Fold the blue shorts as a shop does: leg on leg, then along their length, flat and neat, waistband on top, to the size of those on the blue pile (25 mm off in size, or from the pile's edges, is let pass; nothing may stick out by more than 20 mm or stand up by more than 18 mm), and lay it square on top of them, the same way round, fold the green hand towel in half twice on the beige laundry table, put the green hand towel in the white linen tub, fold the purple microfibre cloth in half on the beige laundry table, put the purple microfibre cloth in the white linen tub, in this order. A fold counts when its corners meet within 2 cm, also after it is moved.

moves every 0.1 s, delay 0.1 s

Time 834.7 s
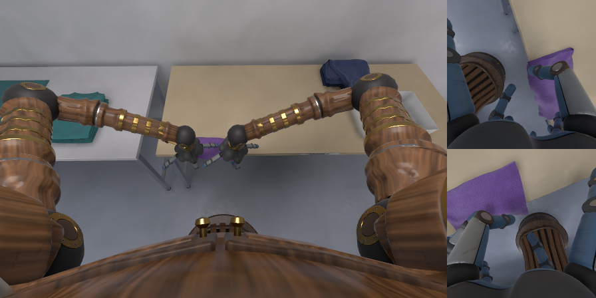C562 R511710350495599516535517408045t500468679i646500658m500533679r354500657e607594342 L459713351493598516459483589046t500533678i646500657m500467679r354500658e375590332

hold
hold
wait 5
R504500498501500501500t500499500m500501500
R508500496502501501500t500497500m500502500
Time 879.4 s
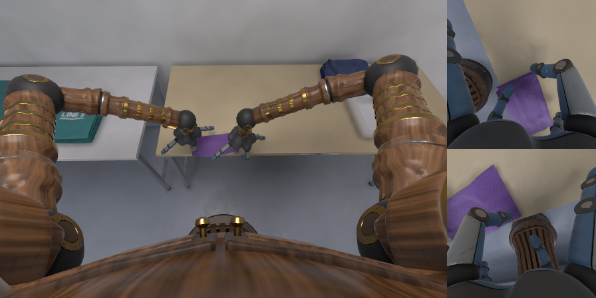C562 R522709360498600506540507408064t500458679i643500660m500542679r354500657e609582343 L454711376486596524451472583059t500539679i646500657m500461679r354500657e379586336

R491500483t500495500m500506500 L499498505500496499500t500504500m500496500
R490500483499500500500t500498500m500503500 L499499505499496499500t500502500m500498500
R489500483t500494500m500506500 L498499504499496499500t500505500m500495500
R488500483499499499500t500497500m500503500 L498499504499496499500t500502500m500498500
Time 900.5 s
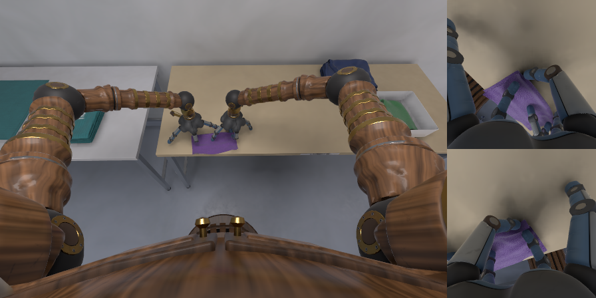C562 R514720391500600501531500405012t500483677i618500676m500515675r382500676e591593348 L460720388501600497469503595022t500521677i644500659m500479677r355500658e387595337

Rt500496502i517500490m500506503r483500490 Lm500498502
Rt500495502i516500490m500508503r479500486 Lt500503501m500498502
Rt500497501i516500489m500506503r482500487 Lt500501501m500500501
Rt500498501i512500491m500505503r490500492 Lt500498500i499500501m500503499r497500497
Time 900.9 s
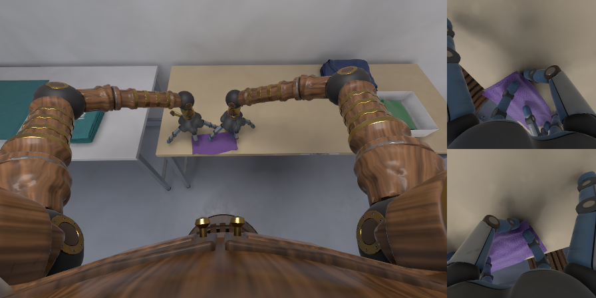C562 R514720392500600501531501405018t500480678i636500666m500518677r362500664e591593348 L460719388501600497469503595023t500521678i646500657m500479678r358500661e387594338

Rt500501501m500502503r495500496 Lt500494497i495500505m500509495r501500500
Rt500502499m500500501 Lt500490495i492500506m500515492r504500503
Rt500508496i498500502m500492496r505500504 Lt500489494i492500506m500516491r506500505
Rt500513493i493500505m500484491r508500506 Li492500506r505500504
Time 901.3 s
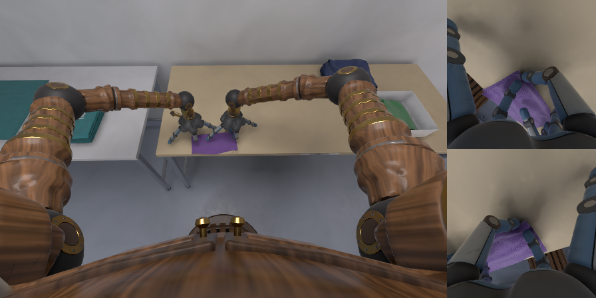C562 R514719392500600500531500405015t500481678i645500659m500517677r354500658e591593348 L460720388501600497469503595003t500513674i639500663m500490672r364500666e387595337

Ri491500508m500485491r508500506 Lt500509505i508500494m500487507r489500490
Ri492500506m500491495r508500506 Lt500505503i507500495m500494504r489500491
Rt500504499i492500506m500494497r508500506 Lt500498499i499500501m500503499r494500495
Rt500502499i492500505m500496498r508500505 Lt500491495i494500505m500514492r502500502
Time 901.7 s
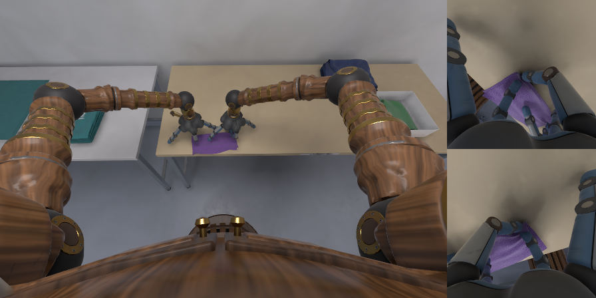C562 R514720391500600500531500405000t500489674i635500666m500509673r365500666e591593347 L460720388501600497469503595010t500516676i643500660m500486675r359500662e387595337

Rt500504498i492500505m500493496r508500505 Lt500494497i492500506m500509495r508500506
Rt500506497i492500505m500491495r508500505 Lt500496498i492500506m500507496r508500506
Ri492500505r508500505 Lt500495497i492500506m500508495r506500504
Ri493500504m500490494r509500504 Li492500505r506500504
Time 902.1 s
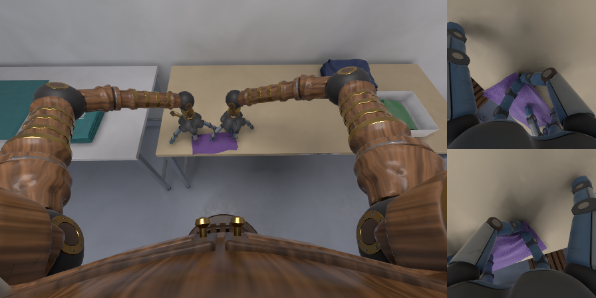C562 R514720391500600501531500405000t500489675i625500673m500509674r375500672e591593347 L460720388501600497469503595000t500511674i633500668m500492673r367500668e387595337

Rt500507496i496500502r508500504 Li496500503
Li498500501r505500503
Ri498500500 Li498500501
Ri498500501r502500501 Li500500499r503500502
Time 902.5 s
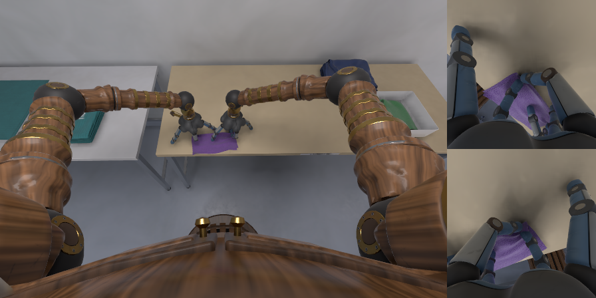C562 R514720391500600501531500405000t500489675i620500676m500509674r383500676e591593348 L460720388501600497469503595000t500511674i627500672m500492673r373500672e387595337

Ri497500501 Li504500497r503500502
Ri497500501 Lr502500501
Lr501500500
hold
Lr502500501
Lr504500502
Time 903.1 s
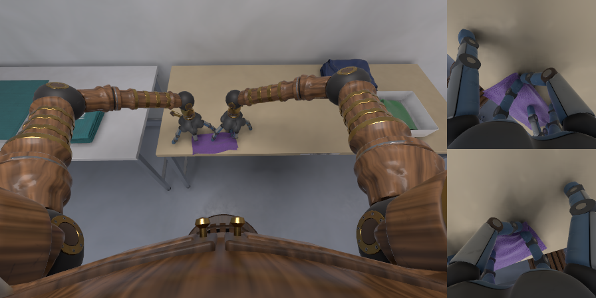C562 R514720391500600501531500405000t500489675i616500677m500509674r384500677e591593347 L460720388501600497469503595000t500511674i623500675m500492673r377500674e387595337

hold
hold
Lr502500501
hold
hold
Lr501500500
hold
Lr501500500
Lr502500501
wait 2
Lr501500500
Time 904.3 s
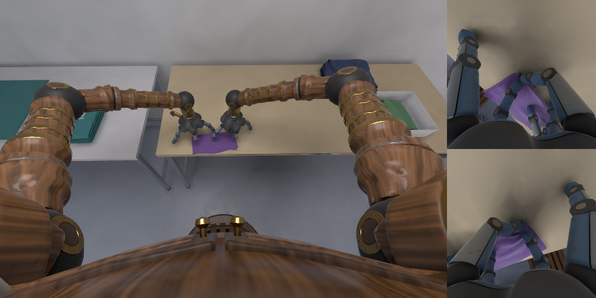C562 R514720391500600501531500405000t500489675i616500677m500509674r384500677e591593347 L460720388501600497469503595000t500511674i623500675m500492673r384500677e387595337

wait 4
R501498499 L500498499
R500497499 L500497499
R500497499 L501496499
R500497499 L501496499
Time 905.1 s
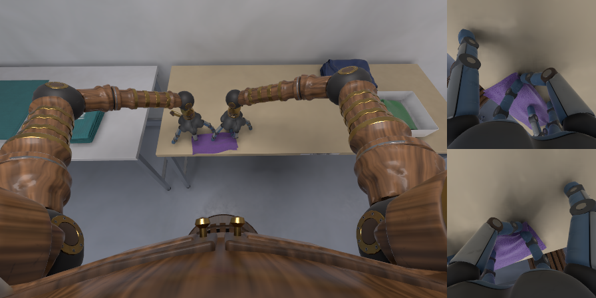C562 R514719391500600501531500405000t500489675i616500677m500509674r384500677e591593347 L460719388501600497469503595000t500511674i623500675m500492673r385500677e387594337

R501496499 L500496499
R501495499 L500496499
R500495499 L501495499
R500495499 L501495499
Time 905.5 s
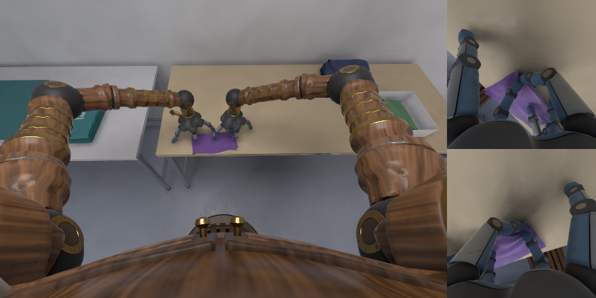C562 R514718391500600501531500405000t500489675i616500677m500509674r385500677e592592348 L460718388501600497469503595000t500511674i623500675m500492673r385500677e386594337

R500495500 L500495499
R500496500
hold
hold
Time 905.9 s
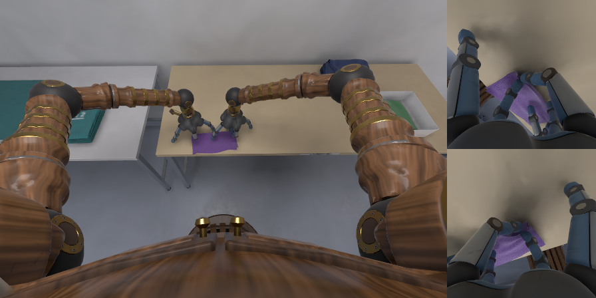C562 R514716391500600501531500405000t500489675i616500677m500509674r385500677e592591348 L460717388501600497469503595000t500511674i623500675m500492673r385500677e386593337

R501497498 L501497499
R501495498 L501494499
R500492498 L500492498
R500491498 L500491498
R500489498 L500489498
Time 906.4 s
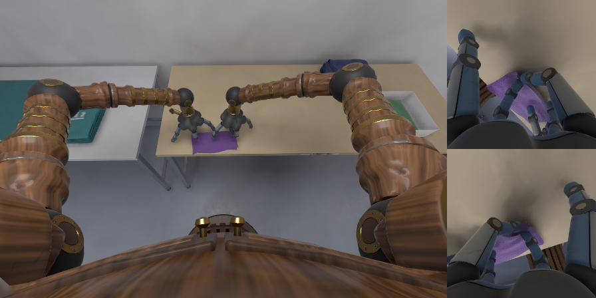C562 R514715391500600501531501405000t500489675i616500677m500509674r385500677e593590348 L460715388501600497469503595000t500511674i623500675m500492673r385500677e385592337

R501488498 L500487498
R501486498e501490502 L500486498
R501484498 L500485498
R500483498 L500483498e500490503
